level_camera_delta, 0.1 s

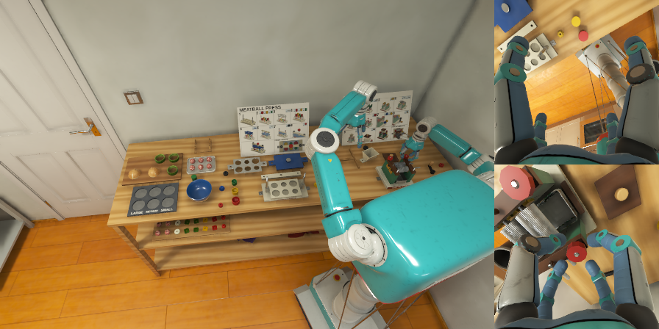R 819 1082 962, -2 100 0, 96 2 27, 38, tips 0 -26 124, 26 0 123, 0 26 123, -26 0 123. L 406 793 833, 0 100 0, 94 0 35, 126, tips 0 73 123, 73 0 123, 0 -73 123, -73 0 123. Base. Camera 1211, -3 76 65, 100 4 0

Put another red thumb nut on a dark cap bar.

R500482501t500500500i500500500m500500500r500500500 L500500500
